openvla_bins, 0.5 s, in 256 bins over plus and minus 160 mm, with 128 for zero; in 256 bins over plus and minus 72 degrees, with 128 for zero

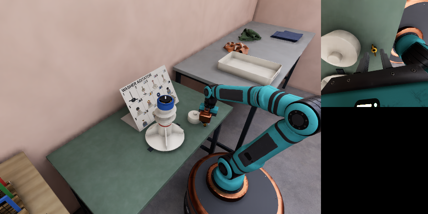R 296 97 1276, -6 85 53, 91 26 -32, 32. Base. Camera 921, 0 -77 -64

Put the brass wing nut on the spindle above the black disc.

129 137 136 128 128 128 0 128 128 128
